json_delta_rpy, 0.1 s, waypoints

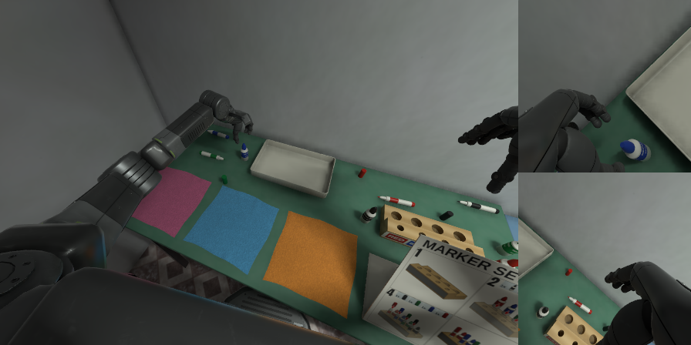R 395 -314 409, 0 0 -100, 100 0 0, 96, tips 15 -12 123, 21 106 124, 4 106 125, -13 107 122, -28 104 102. L 641 229 139, 0 1 -100, -95 32 0, 55, tips 15 -12 124, 24 -81 125, 6 -82 125, -10 -40 66, -21 -39 59. Base. Head 14 52. Camera 65 17 680, 60 15 -79, 24 -97 0

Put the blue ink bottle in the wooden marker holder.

{"right": {"position": {"x": 0.7, "y": -0.2, "z": 0.3}, "rotation": {"roll": 0.1, "pitch": 0.1, "yaw": 0.0}}, "left": {"position": {"x": -0.2, "y": 0.0, "z": -5.5}, "rotation": {"roll": 0.0, "pitch": -0.1, "yaw": 0.7}, "grip": 0.56, "thumb": {"thumb_x": -0.1, "thumb_y": 1.2, "thumb_z": 0.0}, "index": {"index_x": 0.0, "index_y": -1.2, "index_z": 0.0}, "middle": {"middle_x": 0.0, "middle_y": -0.3, "middle_z": 0.0}, "ring": {"ring_x": -0.2, "ring_y": 0.1, "ring_z": -0.2}, "little": {"little_x": 0.0, "little_y": 0.3, "little_z": -0.1}}}
